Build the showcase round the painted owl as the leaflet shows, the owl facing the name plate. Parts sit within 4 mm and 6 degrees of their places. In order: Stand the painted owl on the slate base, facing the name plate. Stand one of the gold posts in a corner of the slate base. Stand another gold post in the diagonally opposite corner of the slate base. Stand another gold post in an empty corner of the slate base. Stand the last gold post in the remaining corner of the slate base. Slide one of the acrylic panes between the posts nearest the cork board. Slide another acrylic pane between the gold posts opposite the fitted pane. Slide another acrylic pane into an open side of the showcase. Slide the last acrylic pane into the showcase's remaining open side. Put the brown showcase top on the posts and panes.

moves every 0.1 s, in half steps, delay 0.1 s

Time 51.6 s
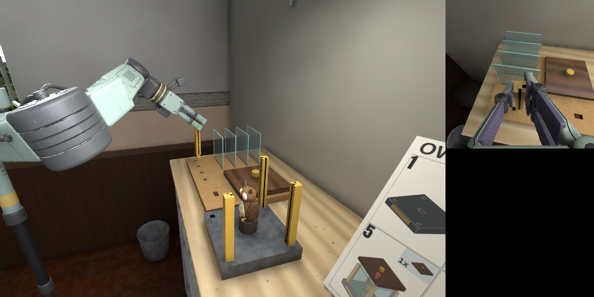C521 R479546437567564536547500412014e444522328

R515462443500462500500
R518468438500462500500
R518478433500462500500
R516486432499462498500
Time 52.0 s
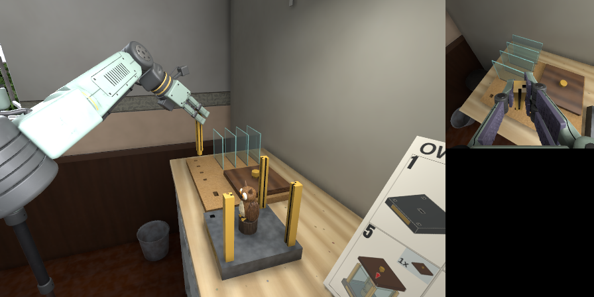C521 R482538425555565553569500428014e433528310

R516494432501462497500
R516502432500462500500
R515508430500462500500
R513514431500462500500
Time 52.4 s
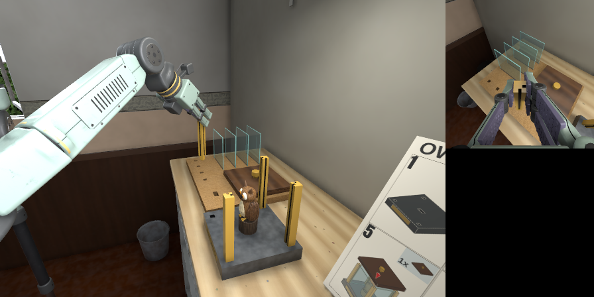C521 R485537410539564566586500449014e423540301

R512518431499464498500
R512520433497462499500
R513522431497462499500
R514522432498462501500
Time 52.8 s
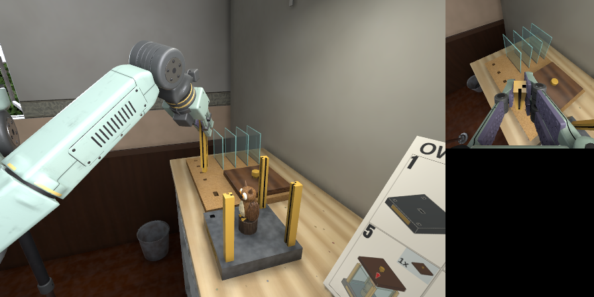C521 R487541395520564574596500474014e419551299

R514526432498462501500
R513528435498462501500
R514528432498462501500
R513528435497464499500
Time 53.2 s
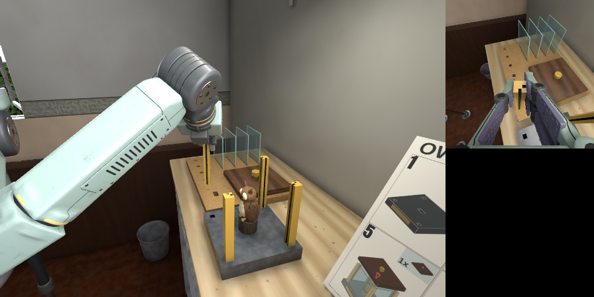C521 R490547379497564577600500504014e421555301

R513528441497466499500
R513526448497470499500e519482513
R511520461498476501500e513472506
R507514470498486501500e506474500
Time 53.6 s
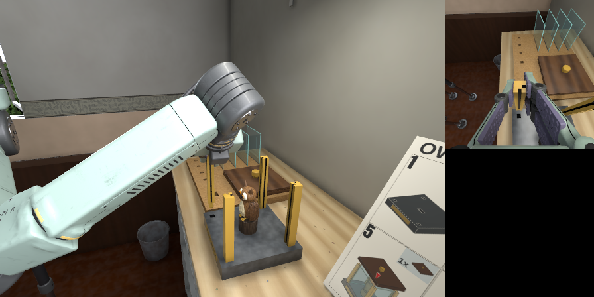C521 R492552369482564575597500523014e424553303

R504508486e501484497
R501502496499498498500e499496498
hold
R500500500
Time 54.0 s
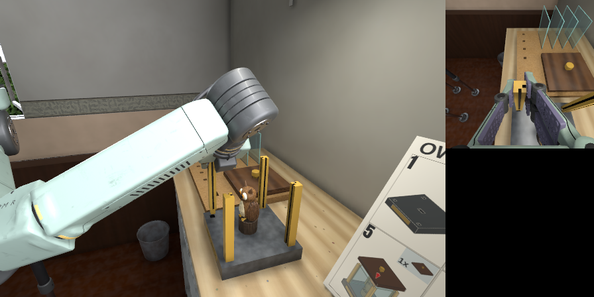C521 R492553366479564574596499528014e425550303

hold
R500506500
R498510501e494496494
R500512500e493490492
R499510498e494494494
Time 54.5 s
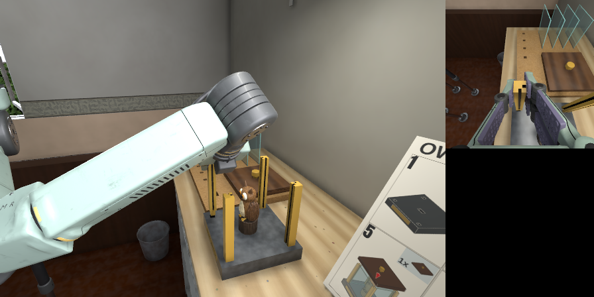C521 R492555367479564574596500528014e424549302

R500512500e497500497
R500514500e497500497
R500498500
R500490500
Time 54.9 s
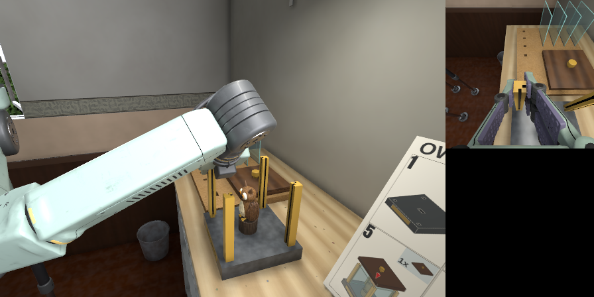C521 R492556366479564574596500528014e423549302

hold
hold
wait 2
R500494500
R502490499
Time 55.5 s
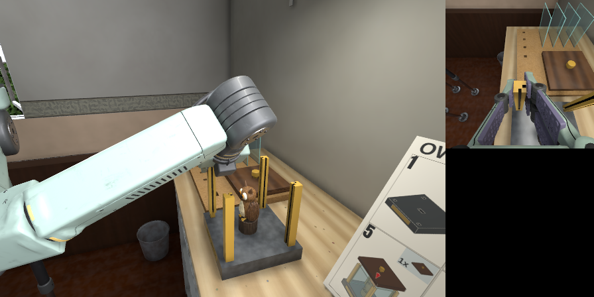C521 R492555366479564574596500528014e423548302

hold
hold
hold
hold
hold
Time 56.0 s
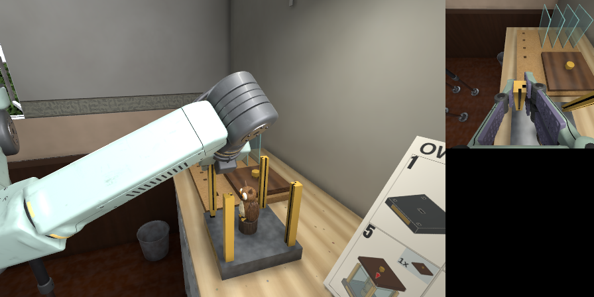C521 R493554366479564574596499528014e423547302

hold
R499502498
R499504498
R500508500
R500512500
R500512500
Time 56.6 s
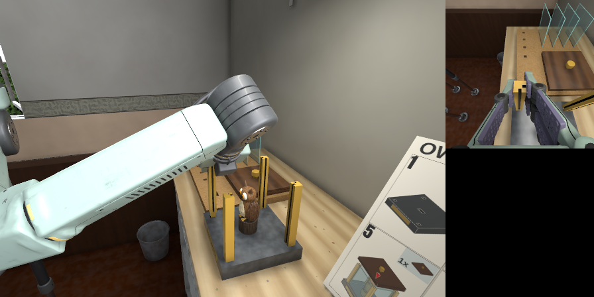C521 R492555366479564574596500528014e423548302

R500512500
R500512500
R500512500
R500512500
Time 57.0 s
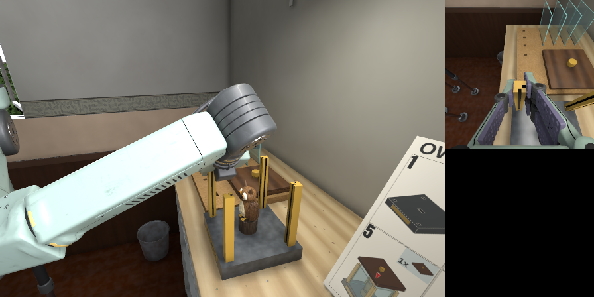C521 R492558366479564574596500528014e423549302

R500508500
hold
hold
R500504500498500501519
hold
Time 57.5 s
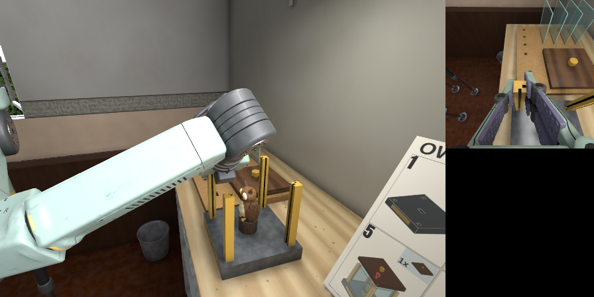C521 R492559366479564574596499528014e422550301

hold
hold
R500498500
hold
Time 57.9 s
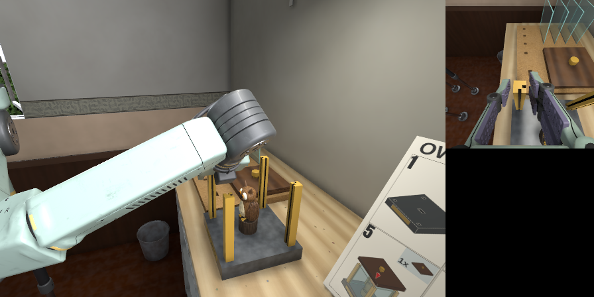C521 R492559366479565573596500528034e422550301

hold
hold
hold
hold
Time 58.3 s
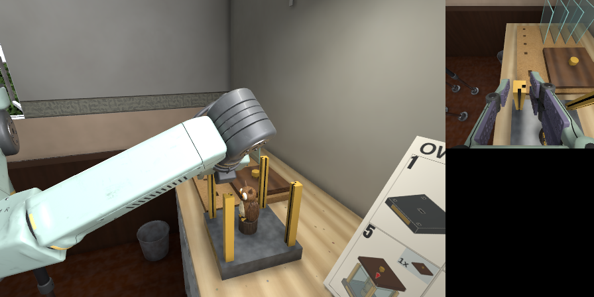C521 R492559366479565573596500528034e423550302

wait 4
R500488500
R500472500
R502444499
R503422501
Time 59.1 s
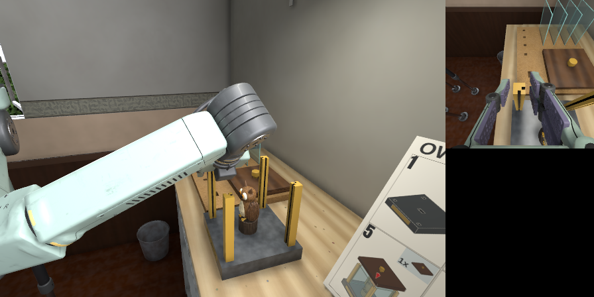C521 R492556366479564573596500528034e423549302

R503402501500502500500
R501392504498504501500
R496388508497506499500
R489392518497506499492
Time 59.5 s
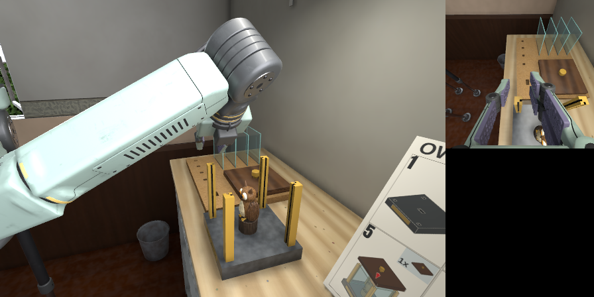C521 R493538366480565573596500527034e426538303

R478400530
R466412545498504501500
R453442557
R449478563499504498500
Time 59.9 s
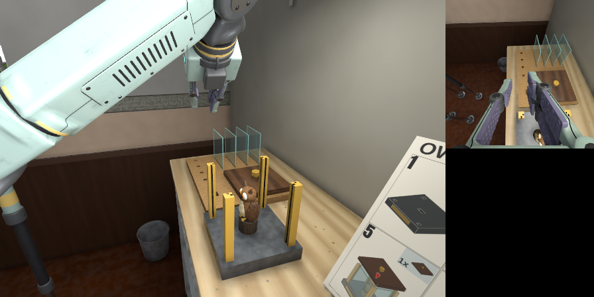C521 R489517372483567573597500523026e427525305

R453520557499504498500
R465554543498504501500
R491580518501504502500
R517592494500504500500
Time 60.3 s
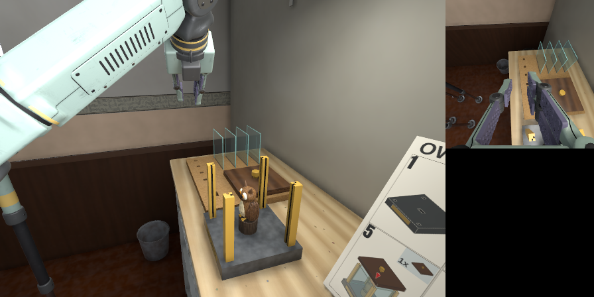C521 R480519384485568572598500520026e424528302

R543590469
R557580456
R562564451
R561552453
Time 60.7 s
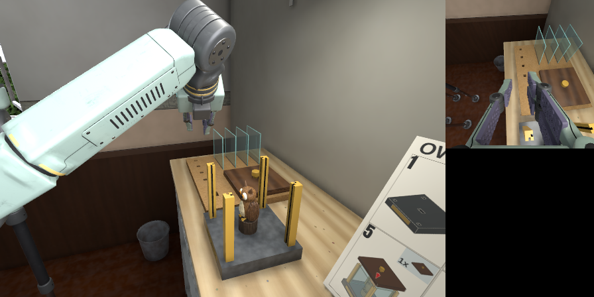C521 R486536379486568572598500519026e423538301

R545532464
R531522478
R514508491
hold
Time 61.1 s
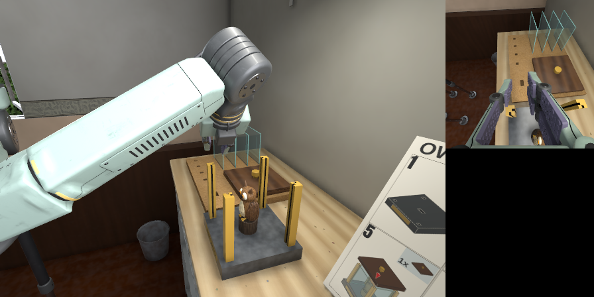C521 R496544372486568572598500519026e426541303

hold
hold
hold
B501503501
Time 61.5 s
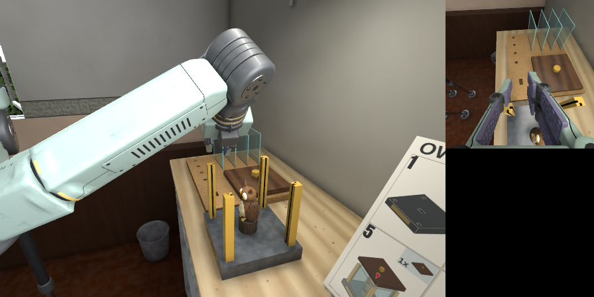C521 R497544371486568572598500519026e426540304

B502509503
B503516505
R499502503 B503523507
B504528508
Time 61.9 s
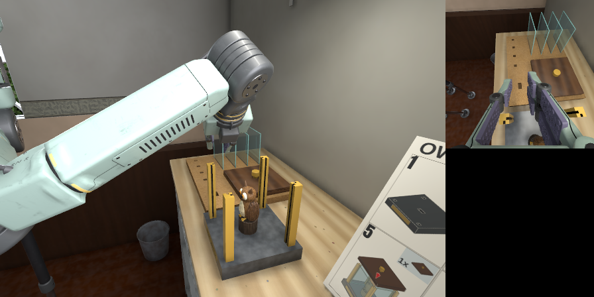C521 R497544377486568572598500520026e427540308

B505533510
B507537511
B507540512
B507543513
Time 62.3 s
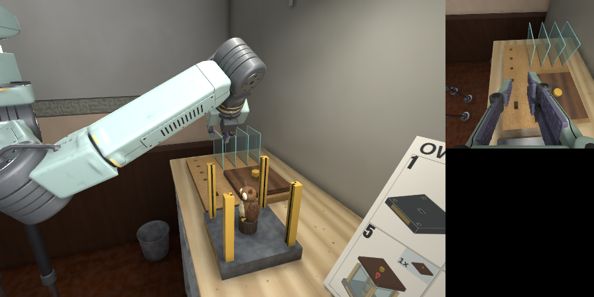C521 R497544397484568571597500522026e429541324

B507543513
B507544513
B507541512
B506539512
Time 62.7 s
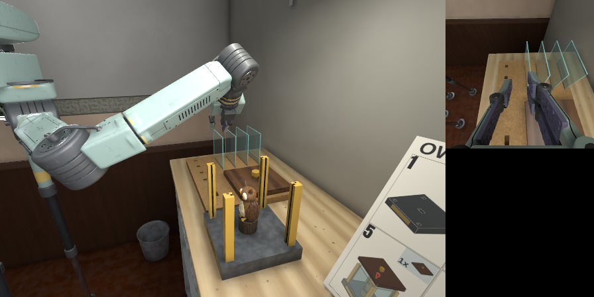C521 R496545423481568571597500526026e431541347

B506535511
B505532510
B505527508
B504522507
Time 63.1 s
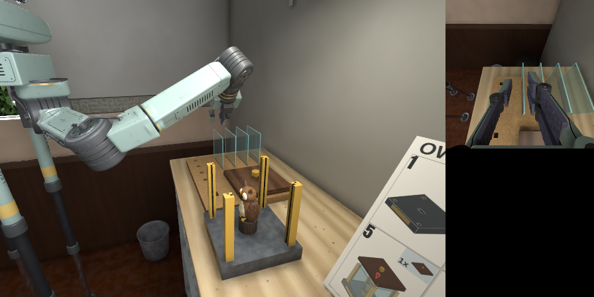C521 R495545443479568570596500529026e432541366

B503515505
B501508503
hold
hold
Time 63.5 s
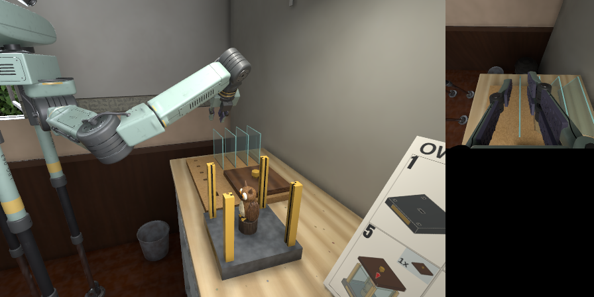C521 R494545451478568570595500530026e432541375

hold
hold
hold
R500510500
R501524502
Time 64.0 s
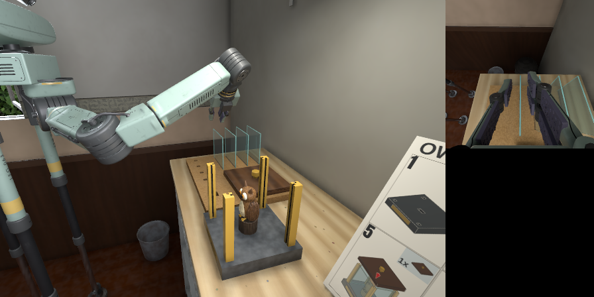C521 R494544450478568570595500530026e432541375

R501550502
R501568502
R501576502
R503566501
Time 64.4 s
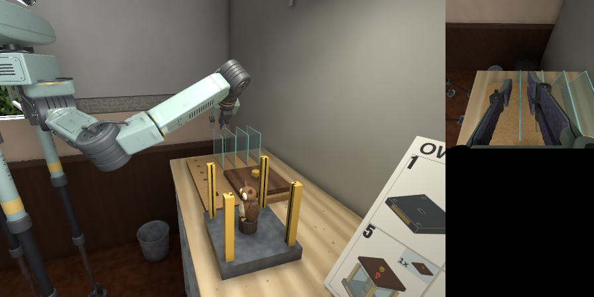C521 R494554451478568570595500530026e431546374

R500552500
R499534498
R500516500
R500506500
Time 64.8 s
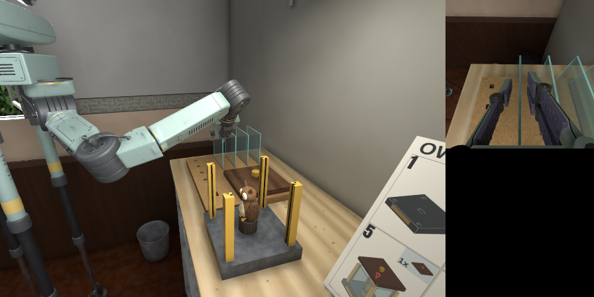C521 R494565451478568570595500530026e429552374

hold
R500500500500500500474
hold
hold
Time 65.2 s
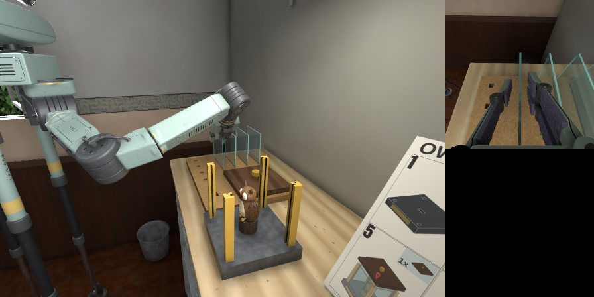C521 R494565451478568570595500530024e429553374

hold
hold
hold
hold
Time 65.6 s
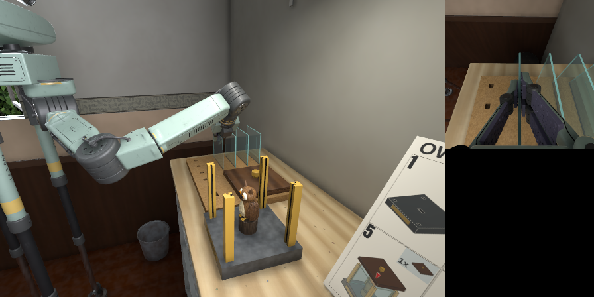C521 R494565451478568570595500530003e429553374

hold
hold
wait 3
R501502497
hold
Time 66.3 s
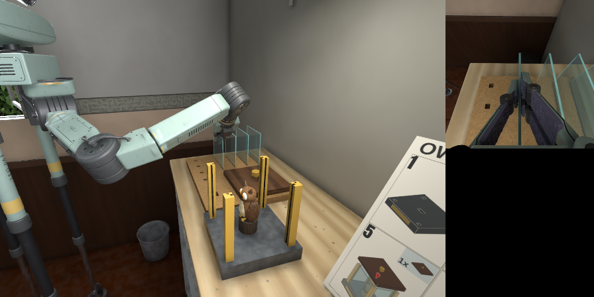C521 R494565451478568570595500530002e429553374

hold
R500490500
R499474498
R501452496500506500500
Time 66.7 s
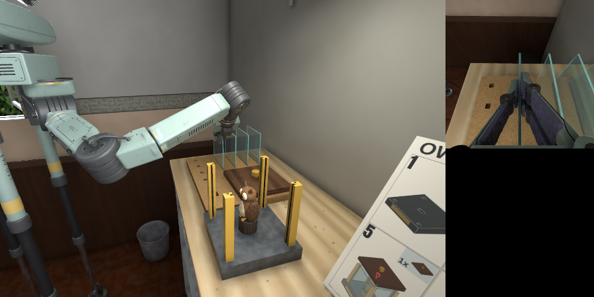C521 R494564451478568570595500530002e429553374

R501438491500514500500
R505430482500526500500
R508430472500532500500
R511430461500538500500
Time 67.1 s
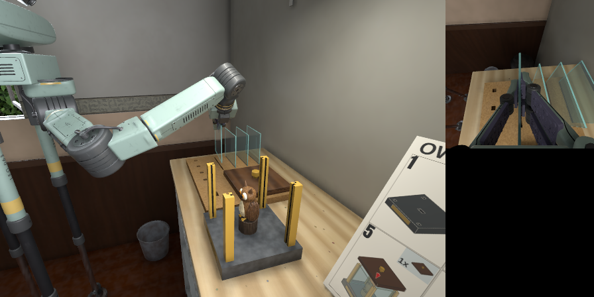C521 R495552448487568572598500518002e428547371

R509434455500538500500
R511438448502540499500
R512444446502538499500
R515448441500538500500
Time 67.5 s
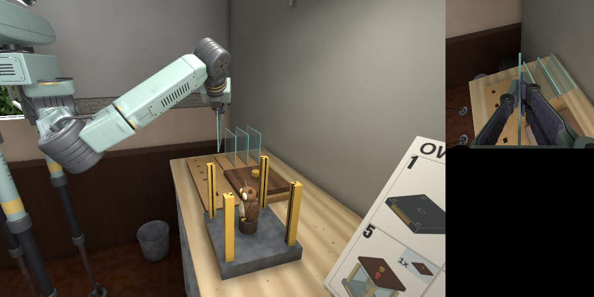C521 R497538438508568573599500490002e420541363

R515452436500538500500
R517458434500538500500
R516464432500538500500
R517470429500538500500
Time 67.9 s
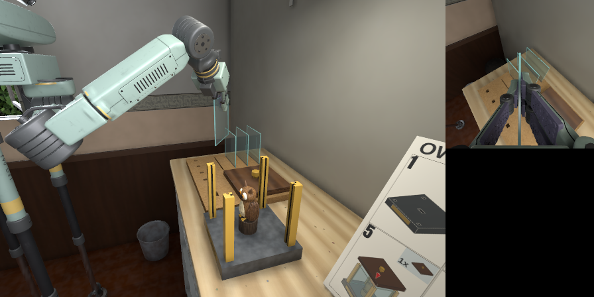C521 R500528425527568568593500463002e412535357

R518474425500538500500
R517478423500538500500
R519482422500538500500
R519486421500538500500
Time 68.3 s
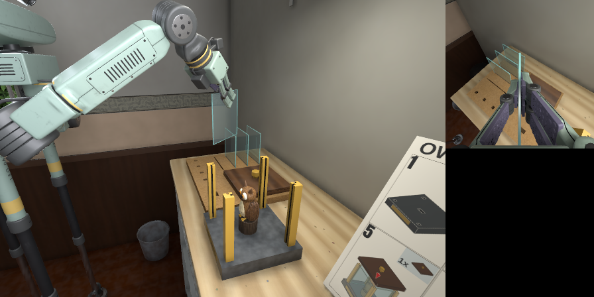C521 R504523407547568557577500436002e402530352

R519490421500540500500
R516492419500540500500
R514494420497538499500
R514498420497538499500
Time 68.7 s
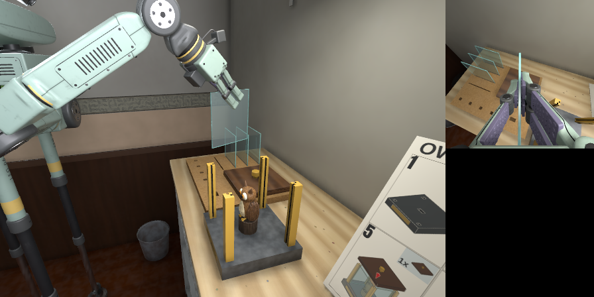C521 R507521390560568542557500418002e394526349

R516500419500540500500
R515500424500538500500
R512500431500532500500
R508502447500522500500
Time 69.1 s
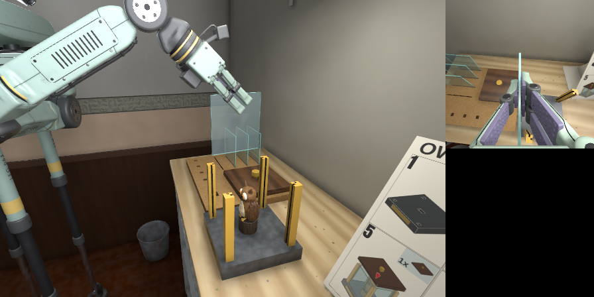C521 R510521376568568526536500407002e390524348

R505502465500514500500
R505502482
hold
hold
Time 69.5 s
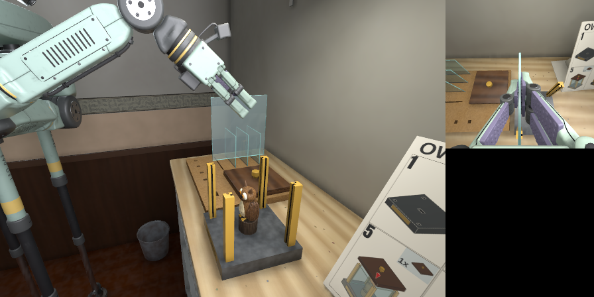C521 R511522370570568520527500404002e388523348

hold
R498502501
R498506501
R498510501
R500512500
R500512500
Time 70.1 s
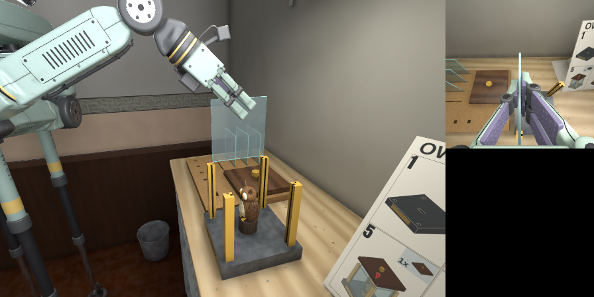C521 R510523370570568520527500404002e388523347

R500510500
hold
hold
hold
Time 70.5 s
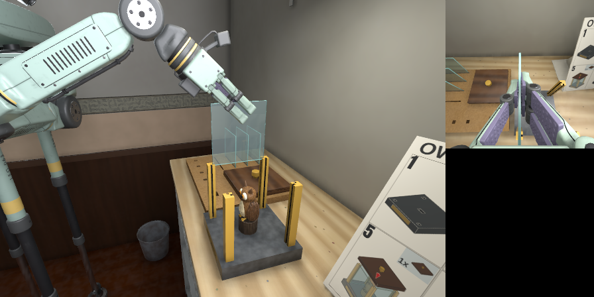C521 R510525370570568520527500404002e387524347

R498512501
R498528501
R500550500
R502566499
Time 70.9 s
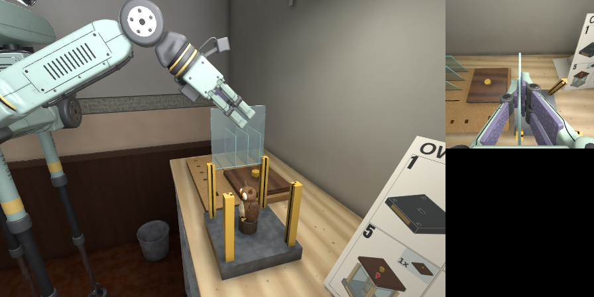C521 R510530370570568520527500404002e386528346

R500574500
R499576498
R499576498
R500574500
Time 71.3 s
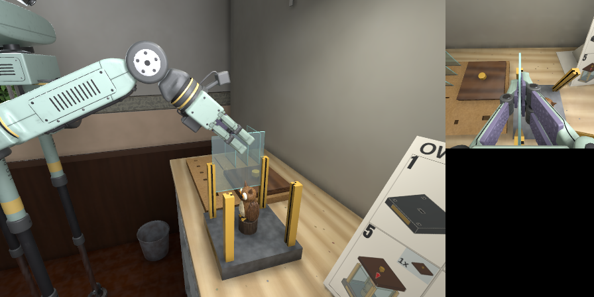C521 R510544369571568520527500404002e384534345

R498562501
R500546500
R500532500
R500524500
